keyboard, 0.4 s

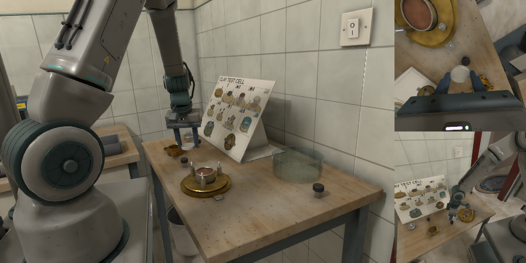R -58 285 796, 4 98 22, -99 0 14, 47. Base. Camera 372, -3 30 96, 100 9 0

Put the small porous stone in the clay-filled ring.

> d34 r8 s94 x7
